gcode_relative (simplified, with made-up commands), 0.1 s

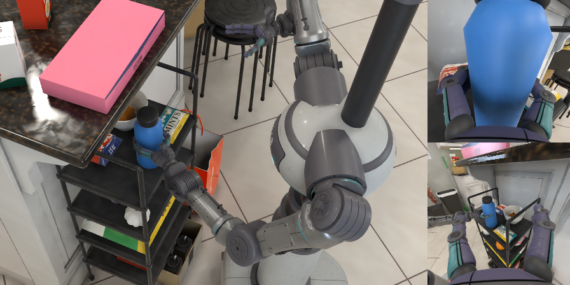R 188 -326 930, 90 44 -7, 44 -90 0, 83, tips 0 -50 96, 8 49 97, -8 49 97. L 405 -152 760, 60 -80 6, -80 -60 0, 60, tips 0 40 96, 8 -32 97, -8 -31 97. Camera 297 669 1812, -4 -61 -79, -100 0 6

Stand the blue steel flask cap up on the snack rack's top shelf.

T2 G91 G1 X0.2 Y0.1 Z-1.6 A0.0 B0.0 C0.0 S45.7
T2 M100 (thumb) 0.0 10.2 6.5
T2 M100 (index) 0.0 -8.2 5.0
T2 M100 (middle) 0.0 -6.9 4.4
